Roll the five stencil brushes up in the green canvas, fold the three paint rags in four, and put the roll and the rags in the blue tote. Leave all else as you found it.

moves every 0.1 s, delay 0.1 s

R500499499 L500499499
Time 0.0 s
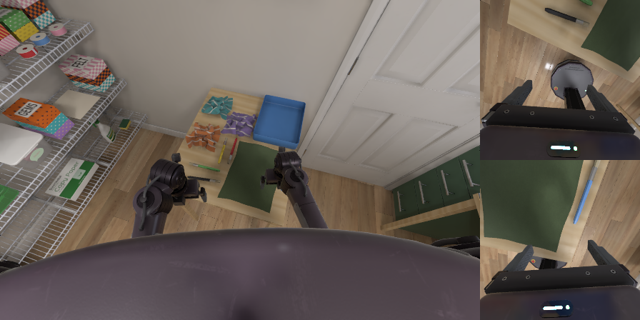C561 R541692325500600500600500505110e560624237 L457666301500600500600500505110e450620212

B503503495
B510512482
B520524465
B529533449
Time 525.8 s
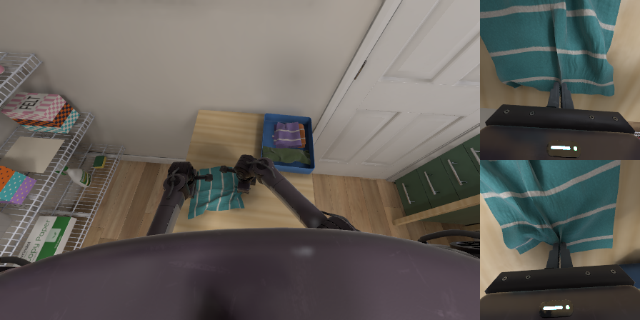C561 R508705328500600501513499599003e559621261 L452705323501600500496500400003e449624235

R503484499502499499500 L500485501502501500500
R502483498502498499500 L500483502502501500500
R502482499502498500500 L501482503502501500500
R503482501502499500500 L501481503502501500500
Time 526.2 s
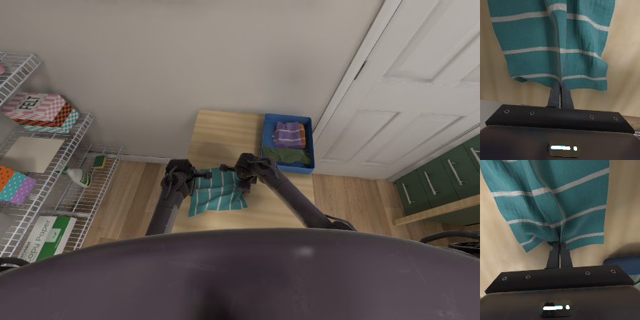C561 R509698328501600503511496599003e561621258 L452698324501600503495503400002e448624234

R504481501503499500500 L502481505503501500500
R505479502503499500500 L503480506503501500500
R508477503504499499500 L506477509503501500500
R510475505504500499500 L509474512504501500500
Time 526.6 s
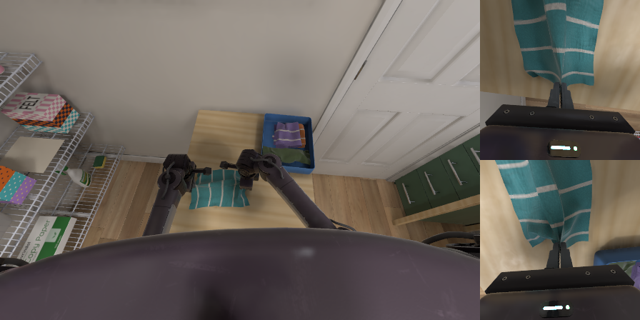C561 R510690329500600507510493599003e563622255 L453690326501600507493507400002e448624233

R511474507504500499500 L511473514505501500500
R512475508504499499500 L512474516505502499500
R513479509505499499500 L512478516505501499500
R513483509505500500500 L512483516505501500500
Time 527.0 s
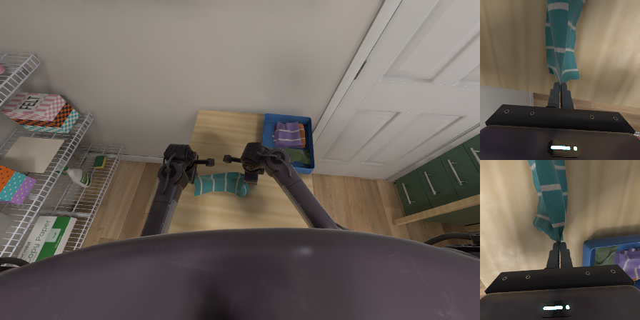C561 R516678333502599515509485598003e565622253 L459678334502599515492515401002e448624236

R513488509504500500500 L512488515504501500500
R514491510504500499500 L514491516504500500500
R516493512504500499500 L515493516504500500500
R516494513504500500500 L515494516504500499500
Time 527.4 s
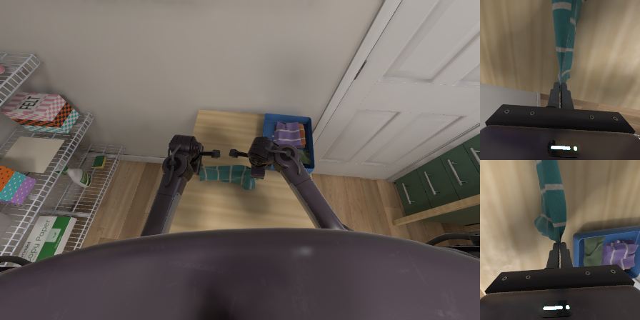C561 R522674338502598521509479597003e568622253 L465674342502598520491520403002e447623241

R515495513503500500500 L515495515504500499500
R514495511503500499500 L514496514503500500500
R511496508 L509497510502500500500e505499511
R507498505502500500500 L506497506502500500500e506499507
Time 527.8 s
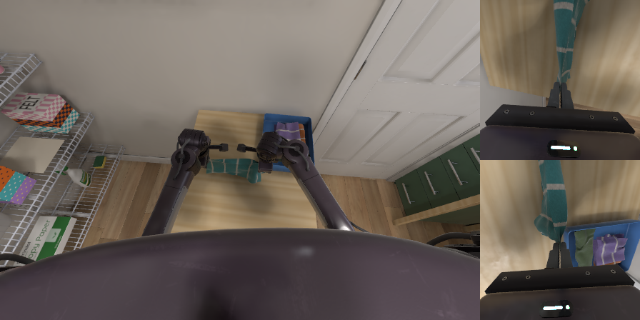C561 R527672343502597525508475597003e570622254 L470673347502597524491524403002e449623246

R503499502 Le503499504
hold
hold
hold
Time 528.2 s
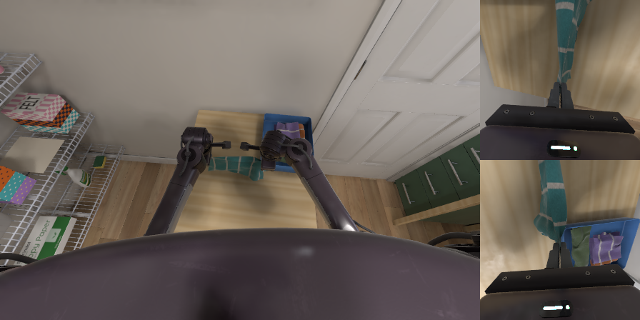C561 R528672344502597526508474596003e571621255 L471672349502597525491526404002e449623246

hold
hold
hold
hold
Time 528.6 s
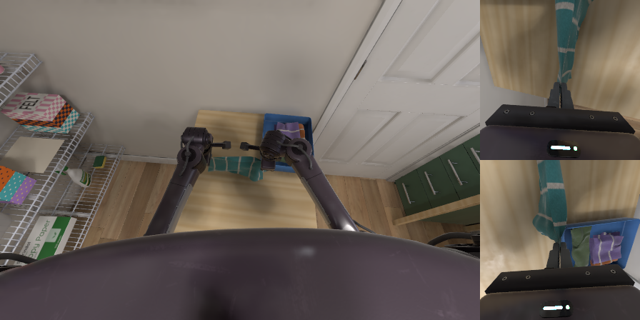C561 R528672344502597526508474596003e571621254 L471672349502597525491525404002e449623246

hold
hold
hold
hold
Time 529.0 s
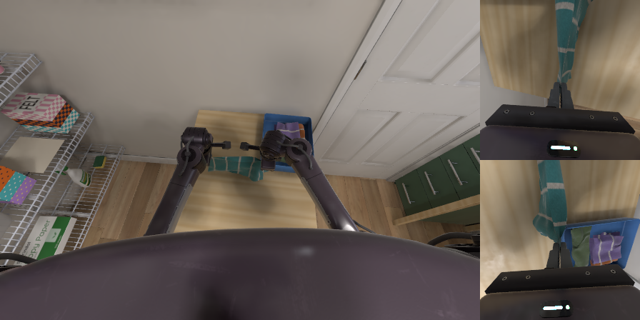C561 R528672344502597526508474596003e571621254 L471672349502597525491525404002e449623246

hold
hold
hold
hold
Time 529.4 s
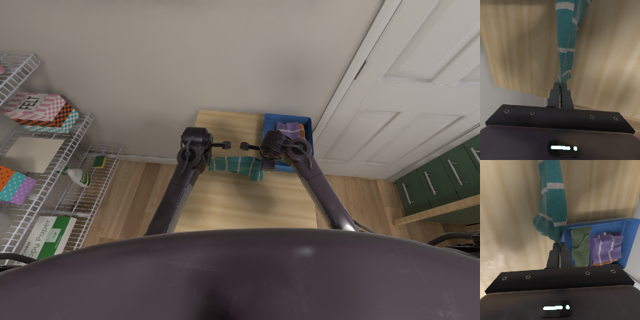C561 R528672344502597526508474596003e571621254 L471672349502597525491525404002e449623246

R501502499 L500502500
R501505499 L500505500
R501509500 L500509500
R501512501 L500512500
R501512501 L500512500
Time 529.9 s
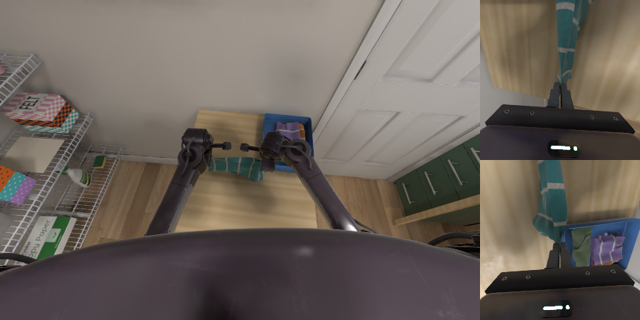C561 R529676344502597525508474596003e573621256 L471676349502597525491525404002e450623247

R501510500 L500511500
R501508498 L499508498
R500505495 L498505495
R499503490 L498503490
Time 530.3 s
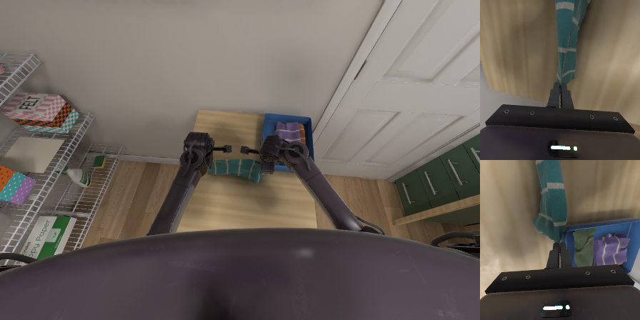C561 R529680344502597526509474596003e576620256 L471680349502597525491525404002e450623246

R499502485501500499500 L498502486
R499502481 L498502482501500500500
R498503480501500500500 L497502480
R498503480501500500500 L497503480501500500500
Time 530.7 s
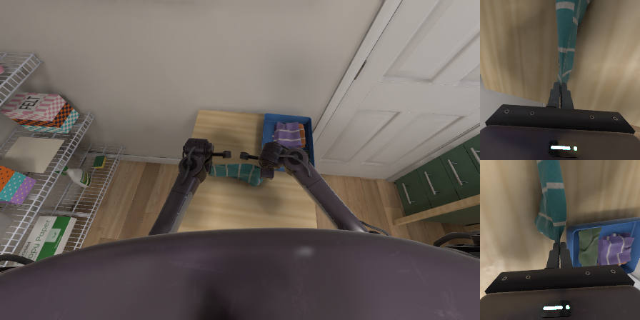C561 R528682337502596527508473596003e580620252 L470681342503596526491526404002e449624239

R498504481501500500500 L498505481501500500500
R499507482502500500500 L498507481502500500500
R499509482502500499500 L497509481503500500500
R498511481503500499500 L497511481503500500500
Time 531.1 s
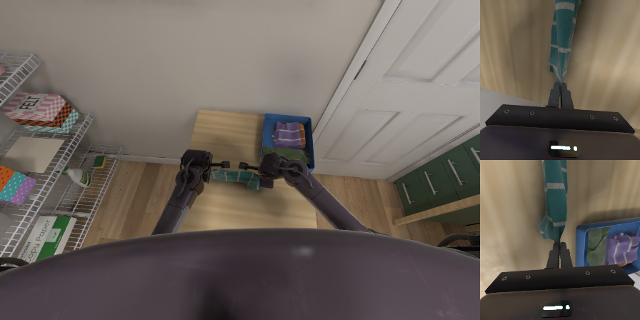C561 R528684330502596529508471595003e587618250 L470684335503596528491528405002e446624230

R498512480503500500500 L498512481503500499500
R499513480503500500500 L498512481503500499500
R498513481503500500500 L497512481503500500500
R498513482504500499500 L497514480504500500500
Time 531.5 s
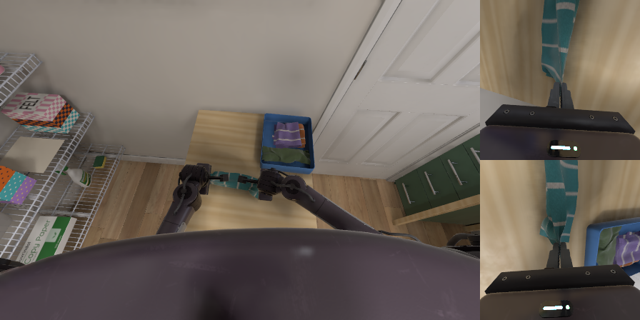C561 R526690321503594533508467594003e595614251 L469690326504594533491533406002e445622221

R498513482504500499500 L497514481504500500500
R498514481504500500500 L498514481504500500500
R499515481504500500500 L498514482504500500500
R499513483504500499500 L498513483504500499500
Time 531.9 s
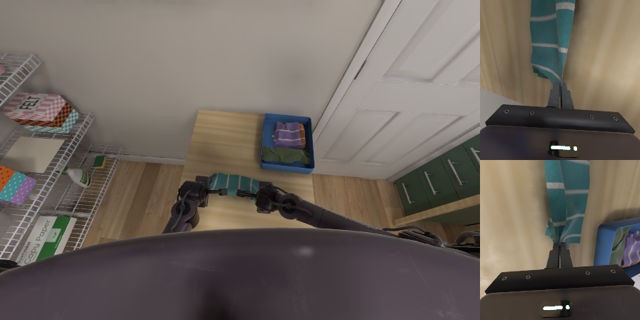C561 R526696314503592538508462592003e599611255 L468696319504593538491538408002e442620213

R499511485504500499500 L498511485504500499500
R499510487503500499500 L498510487503500500500e501496489
R499509489503500499500 L498509488503500500500
R499508490503500500500 L498508490503499500500
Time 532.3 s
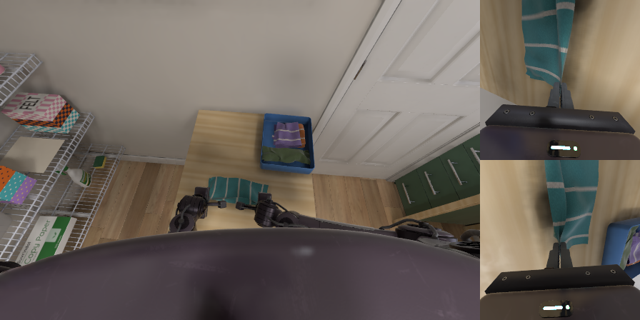C561 R525701308504590543508457590003e599610259 L468701313505590542492543410002e442618208

R500507492503500500500 L499507491503499500500
R500505493 L499505493502500500500
R500502495502500499500 L499503496502500500500
R500501498 L499501498
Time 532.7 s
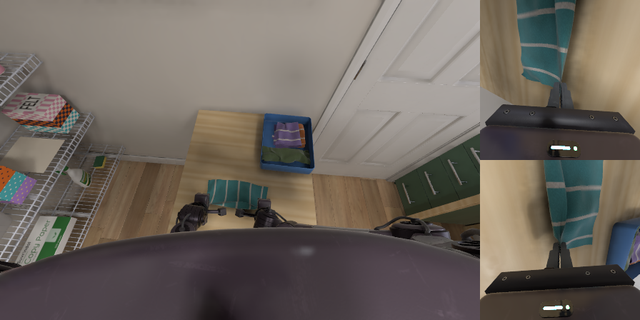C561 R525704305504589546508454588003e597610260 L468704310505589546492546412002e442618206

hold
hold
hold
R500499498500500500522 L499499499500500500522
hold
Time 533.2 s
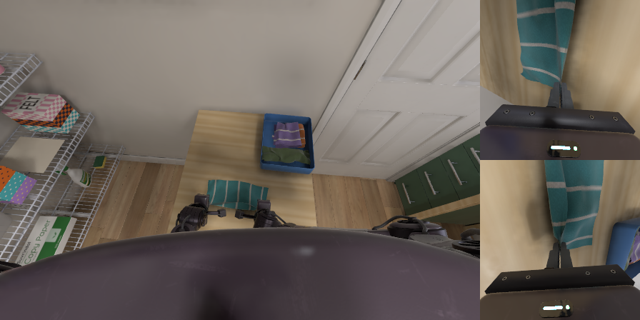C561 R525704304504588547507453588003e597610260 L468704309505588546492547412002e442617205

hold
hold
hold
hold
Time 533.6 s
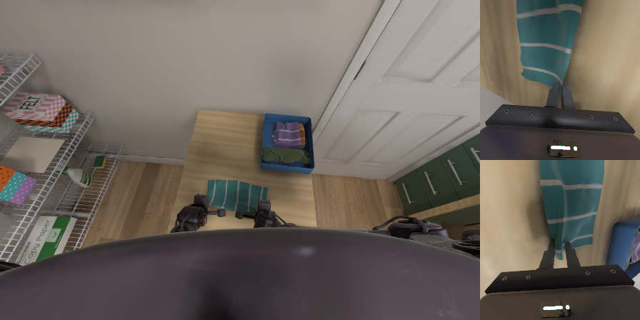C561 R525704304504588547507453588025e597610260 L467704309504589546492546412020e442617205

hold
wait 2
L500499498
R499498498 L500498497
R499498496 L500498496
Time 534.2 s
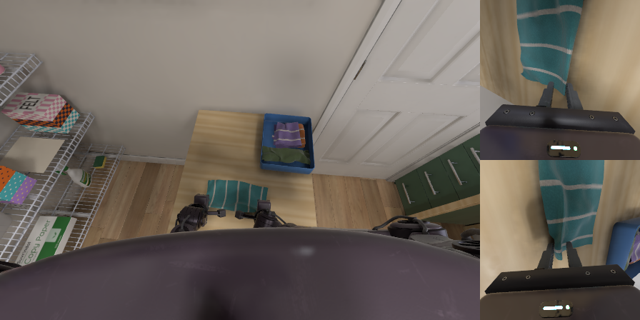C561 R525704304504588547507453588025e597610260 L467704309505589546492547412024e441617205

R500497493 L499497493
R499495488 L499495489
R499492487 L499492488
R499490490 L499490491
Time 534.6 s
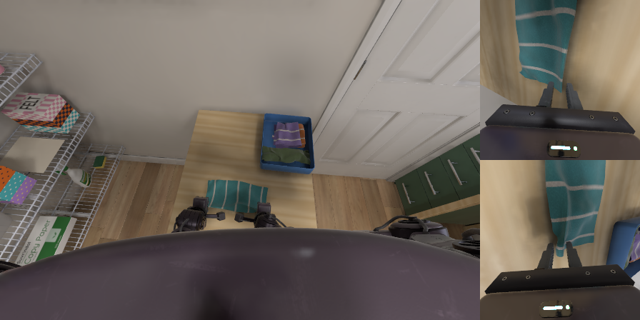C561 R525701300504588547507453588025e598610261 L467701305505588546492547412024e440615201

R499488495498501500500 L499488494498500500500
R499485498494500501500 L500485498494500501500
R500484499493500501500 L500484500493500501500
R500486500494500501500 L500486500494500501500
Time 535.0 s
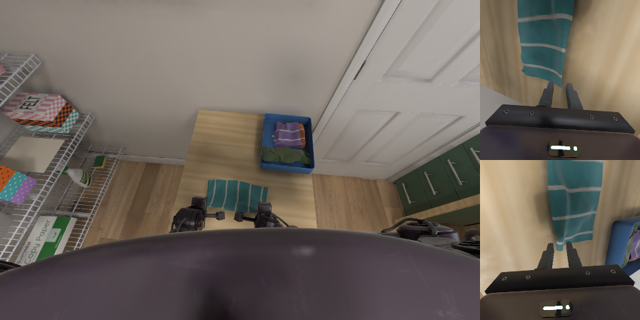C561 R525695299503592539508460591025e602608257 L467695304504592539492539408024e439615201

R500491500496500500500 L499491499496500500500
R500496499
hold
hold
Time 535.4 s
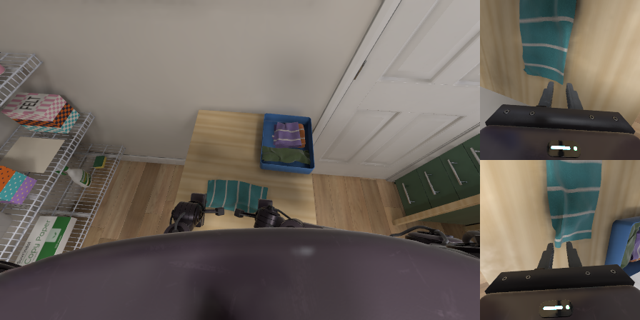C561 R525694299504593537508463592025e602609254 L467694304504593537492537407024e440615201

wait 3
R499499500
hold
hold
R500500499
hold
R499500499500501500540 L500498500
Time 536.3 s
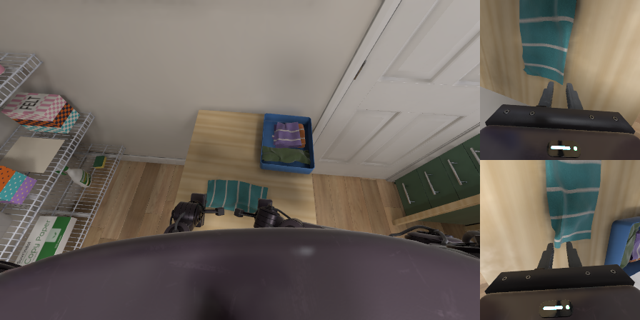C561 R525694299503593537508463592025e602609254 L467694304504593537492537408024e440615201

R499499500500502501540 L499497501
R498498501499504502540 L498494502
R497497502499507503540 L496491504
R495497503499510504540 L495489506499500500500
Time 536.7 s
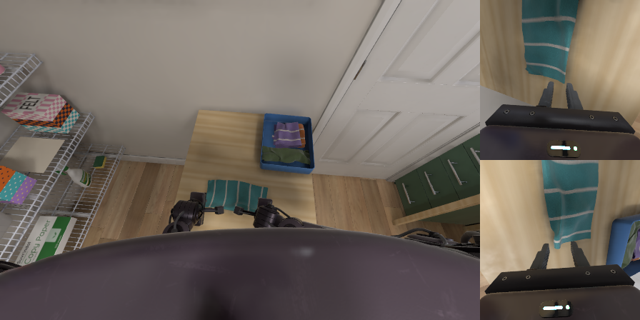C561 R524693300503593536517464592064e601610252 L466691306504593537492537407024e439615202

R494497504499512505527 L494487507e504503504
R493496505498513505500 L494484509499499500500e505503505
R493495506498515505500 L493482510499499500500
R492496506498516505500 L493481511499499500500
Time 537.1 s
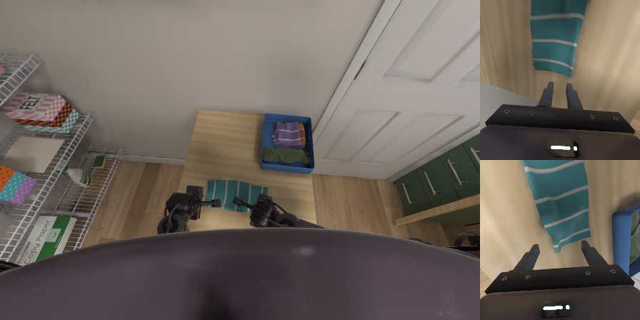C561 R520691303503595532539469587084e597613247 L463684310504594535493535407024e441617204

R491497506498516506500 L493482511499499500500
R491496506498516506500 L493481511
R492496506498517505500 L493482511499499500500
R492497506499516505500 L493482510
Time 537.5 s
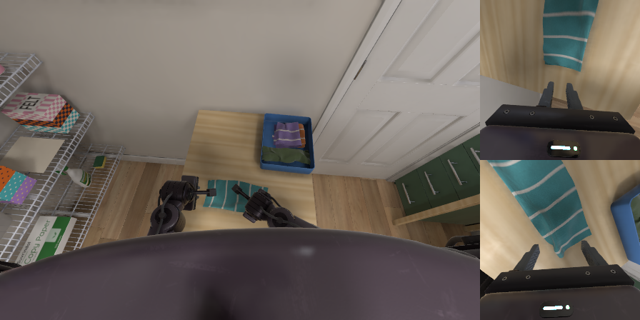C561 R517690306503596528562476575084e589617242 L460676315503594534494534406024e442618207

R492499506499515504500 L494483510500499499500
R492499506499514504500 L494484510
R492500506500514504500 L495484510500499500500
R491501506500515504500 L495484510
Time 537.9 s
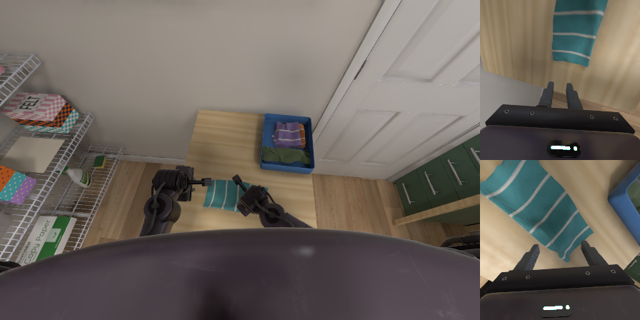C561 R514690308503596526577481561084e583620241 L458669319504594534496534406024e445620211

R490501507500516505500 L494483511500499500500
R489502507499517505500 L494481513
R489504507499518505500 L494481513500499500500
R489503508500518504500 L494482512
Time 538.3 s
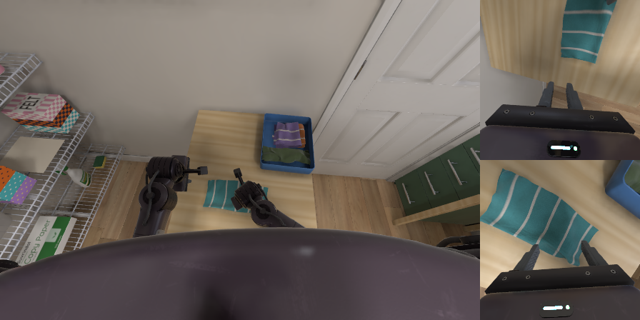C561 R509692312502597524593489536084e575622241 L455661325503594533497534406024e446621217

R489503507500517504500 L494482512500499499500
R489504507500517504500 L495482512
R490504506500516504500 L495483511500499500500
R490503506500515504500 L495484510500499500500
